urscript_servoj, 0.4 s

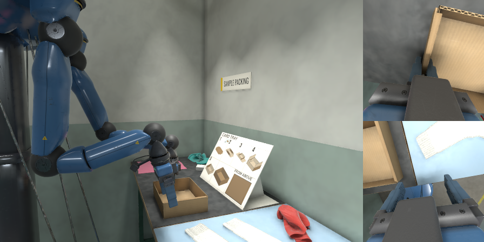R joints 9 -14 122 1 -96 -4, 385 -261 132, 21 -2 -98, -8 -100 1, 94. L joints -24 17 70 -4 -88 19, 501 48 35, 1 7 -100, -8 -99 -7, 13. Torso joints 782. Base. Camera 155 -943 462, 38 92 -10, 93 -38 -1
servoj([0.1556, -0.2435, 2.1374, 0.0099, -1.6829, -0.0696]) # right
rq_move(1) # right
servoj([-0.4139, 0.2976, 1.2262, -0.0699, -1.5445, 0.3310]) # left
rq_move(219) # left
set_torso([0.782])
set_base([0.000, 0.000, 0.0000])

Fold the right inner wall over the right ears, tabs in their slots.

servoj([0.1535, -0.2426, 2.1362, 0.0083, -1.6829, -0.0671]) # right
servoj([-0.4022, 0.2946, 1.2393, -0.0420, -1.5489, 0.3203]) # left
rq_move(179) # left
set_base([0.000, 0.000, -0.0003])
